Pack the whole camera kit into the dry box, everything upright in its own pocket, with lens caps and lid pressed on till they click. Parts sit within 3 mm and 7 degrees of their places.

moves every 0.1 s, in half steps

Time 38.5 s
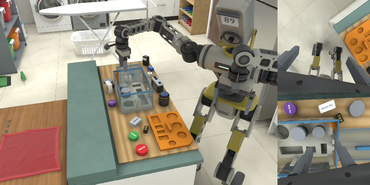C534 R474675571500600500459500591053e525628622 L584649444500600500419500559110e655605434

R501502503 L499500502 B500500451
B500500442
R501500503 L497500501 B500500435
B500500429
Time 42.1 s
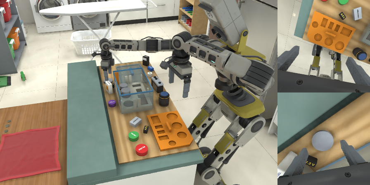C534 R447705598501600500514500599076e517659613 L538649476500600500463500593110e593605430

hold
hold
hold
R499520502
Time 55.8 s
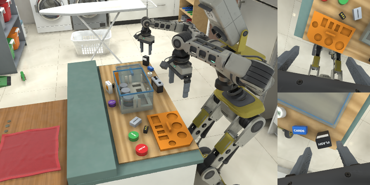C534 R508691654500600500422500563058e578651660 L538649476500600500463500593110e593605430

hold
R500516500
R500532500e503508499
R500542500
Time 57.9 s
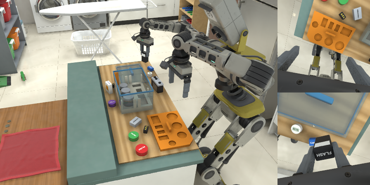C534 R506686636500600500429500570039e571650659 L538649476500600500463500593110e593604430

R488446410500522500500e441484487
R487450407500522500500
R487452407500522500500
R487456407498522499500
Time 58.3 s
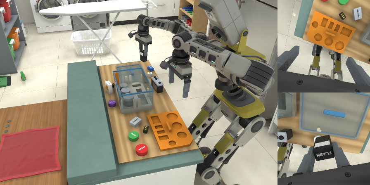C534 R503676618500600501440499580039e557646655 L538649476500600500463500593110e593605430

R487462405497522501500
R486472402500522500500
R487480397500522500500
R485488396500522500500
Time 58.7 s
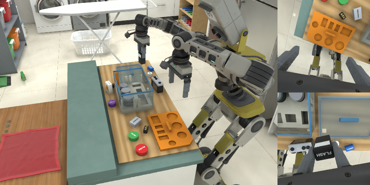C534 R501669597500600501454500589039e542640646 L538649476500600500463500593110e593605430

R485494396499522502500e437468443
R487498397497520501500e443466441
R487500400497518501500e445472435
R487504412500514500500
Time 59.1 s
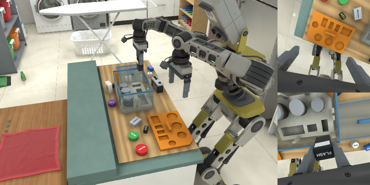C534 R497668571500600500470500596039e528633633 L538649476500600500463500593110e593604430

R491504431
R496502456
R498500482
hold
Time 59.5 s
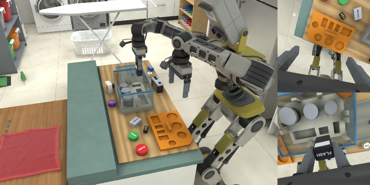C534 R496668561500600501473500596039e523631625 L538649476500600500463500593110e593604430

hold
hold
hold
R499524502500506500500
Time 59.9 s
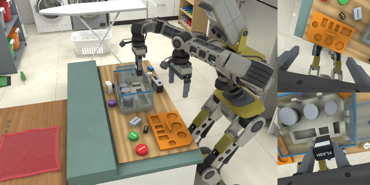C534 R496668561500600500473500596039e523631625 L538649476500600500463500593110e593604430

R499552502500510500500
R499576502
R500588500
R500584500
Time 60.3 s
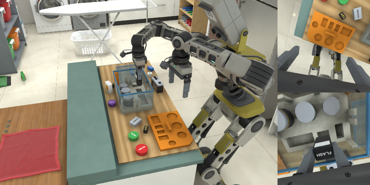C534 R496684561500600501477500597039e523637627 L538649476500600500463500593110e593604430

R500568500
R502548501
R502530501
R500520500
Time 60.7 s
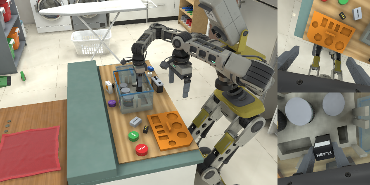C534 R496696561500600500477500597039e523642628 L538649476500600500463500593110e593604430

R501516498
R500510500
R500504500
hold
hold
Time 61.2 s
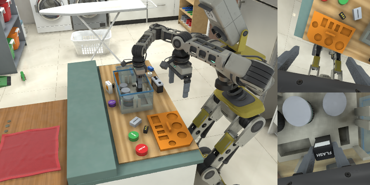C534 R496698561500600500477500597039e523643628 L538649476500600500463500593110e593604430

R500508500
R500518500
R500520500
R500516500500500500510
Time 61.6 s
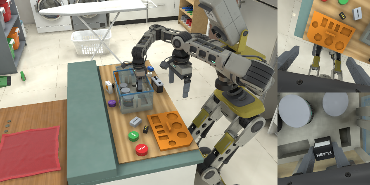C534 R496701561500600500477500597039e523644628 L538649476500600500463500593110e593604430

R500508500500500500508
hold
hold
R500496500
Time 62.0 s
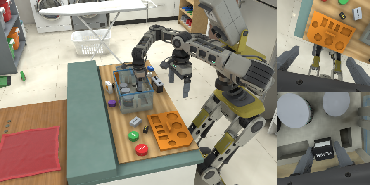C534 R496702561500600500477500597047e523644627 L538649476500600500463500593110e593604430

R500474500e502482501
R500448500
R501424498
R502410501500498500500
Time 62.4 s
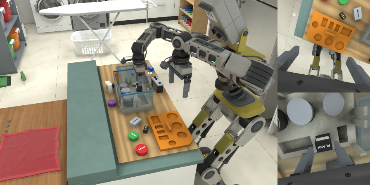C534 R496694561500600500477500597047e523640627 L538649476500600500463500593110e593605430

R508406506500482500500
R516414506500462500509
R524430511500446500500
R532446514501438498500
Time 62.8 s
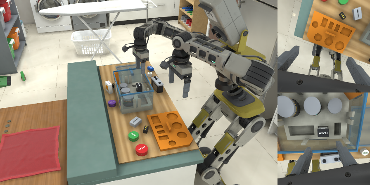C534 R498674562499600500458500591056e524634628 L538649476500600500463500593110e593605430

R540464519501436498500
R548480522500434500500
R552498523500434500500
R554512524501434498500e526510534
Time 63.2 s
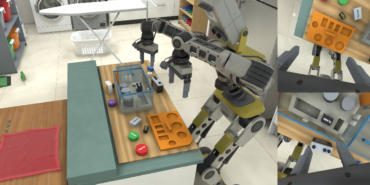C534 R509668567499600500416499555056e528635633 L538649476500600500463500593110e593605430

R548528522501434498500e527514535
R542538520500436500500e526518529
R535548516501436498500e523520527
R530552513501434498500
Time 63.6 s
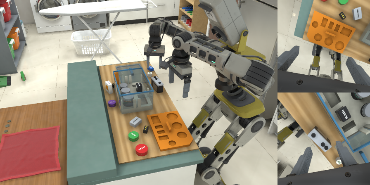C534 R519676572500600500400500508056e534638640 L538649476500600500463500593110e593605430

R524558511498436499500
R521562509498442499500
R517556507500460500500
R513546506500480500500
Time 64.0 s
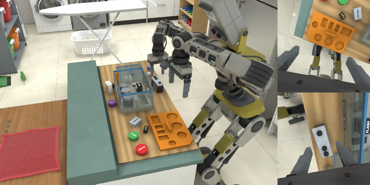C534 R524689574500600500406500467056e538643644 L538649476500600500463500593110e593605430

R507526504
R502508501
hold
hold
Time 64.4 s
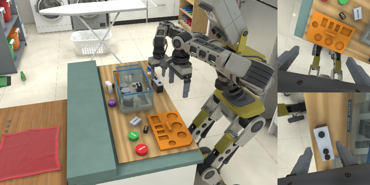C534 R524692574500600500407500464056e539644645 L538649476500600500463500593110e593605430

R500522500
R500542500
R498542499
R498532499
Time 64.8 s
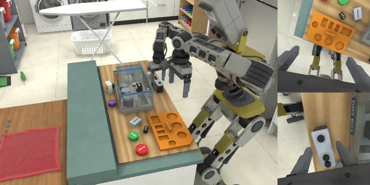C534 R524700574500600500407500464056e539645645 L538649476500600500463500593110e593605430

R500518500
hold
hold
R500498500500500500468
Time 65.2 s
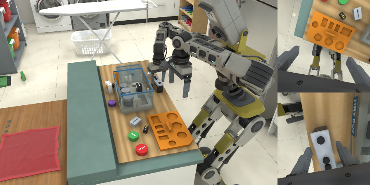C534 R524701574500600500407500464056e539646645 L538649476500600500463500593110e593605430

hold
R500500500
hold
R500496500
R497476498
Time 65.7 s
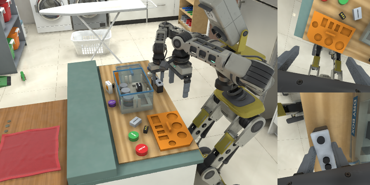C534 R524701574500600500407500464038e539646645 L538649476500600500463500593110e593605430

R494448494
R489422483
R487406477500504500500e472464474
R483402472502506501500
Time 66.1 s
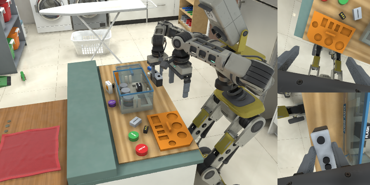C534 R522686571500600500406500466038e535641641 L538649476500600500463500593110e593604430

R481404468502504501500
R472414455500504500500
R464428442500506500500
R456450430500506500500
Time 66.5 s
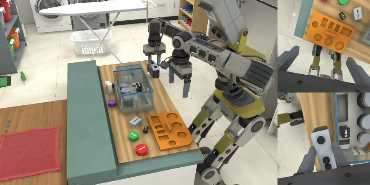C534 R516667561501600500405501469038e526633629 L538649476500600500463500593110e593604430

R449472421499506502500
R447494417499504502500
R449510421499504502500
R459514435e478494440
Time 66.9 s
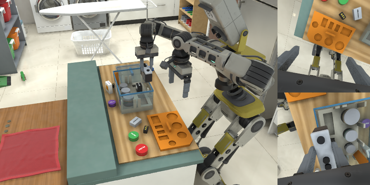C534 R505664544501600500404501473038e517630612 L538649476500600500463500593110e593604430

R471512454e487494458
R484506477
R494502494
hold
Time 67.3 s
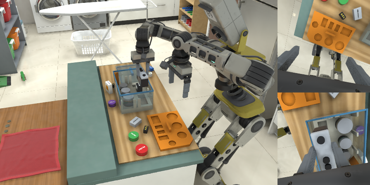C534 R501666537500600500404500473038e515629606 L538649476500600500463500593110e593605430

hold
R500524500500506500500
R500552500500510500500
R500576500
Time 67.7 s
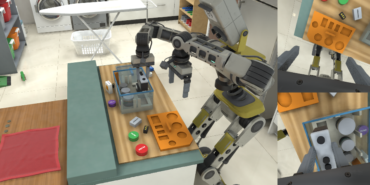C534 R501674537500600500403500477038e515632607 L538649476500600500463500593110e593605430

R501586498
R500582500
R502568501
R502546501
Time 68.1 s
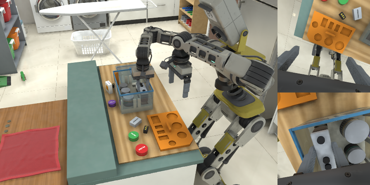C534 R501690537500600500403500477038e514640608 L538649476500600500463500593110e593605430

R500528500
R500518500
R500516500
hold
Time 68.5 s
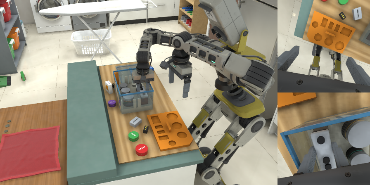C534 R501696537500600500403500477038e514642608 L538649476500600500463500593110e593605430

hold
R500498500
hold
R500500500
R500508500
R500516500
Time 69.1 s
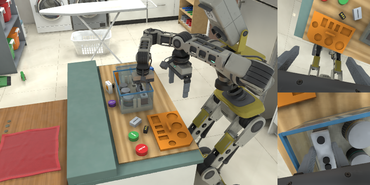C534 R501697537500600500403500477038e514643608 L538649476500600500463500593110e593605430

R500518500
R502514501500500500510
R502508501500500500505
R500498500
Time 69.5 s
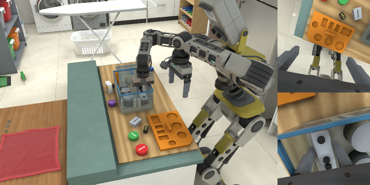C534 R502700537500600500403500477043e514644608 L538649476500600500463500593110e593605430

R500474500e501480498
R496450502
R479438513501498498500
R458440527501496498500
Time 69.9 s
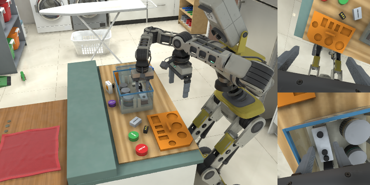C534 R500691538500600500403500477043e514640609 L538649476500600500463500593110e593605431

R438456543500490500500
R423468554500486500487
R416476557502484501500
R416476557502484501500
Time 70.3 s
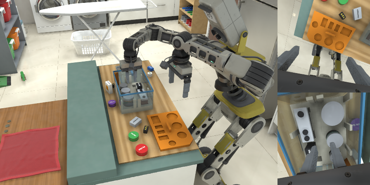C534 R486683547501600500405500469030e516638613 L538649476500600500463500593110e593605431

R416474557500484500500
R416474557500484500500
R416476557501484503500
R417478556501484503500e493482478
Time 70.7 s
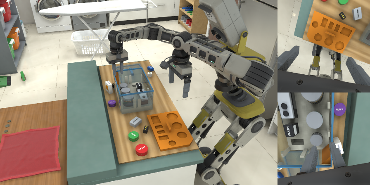C534 R465677562501600500410500457030e515636611 L538649476500600500463500593110e593605431

R421482553502486501500
R427492548502488501500
R450526532
R472558517
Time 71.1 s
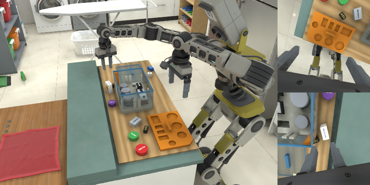C534 R450677572501600500414501449030e513635604 L538649476500600500462500593110e593604430

R488566507
R497554501
R501530498
hold
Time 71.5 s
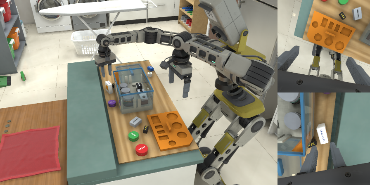C534 R449688572500600500414500449030e513640605 L538649476500600500463500593110e593604430

hold
hold
R499518502500498500500
R499538502
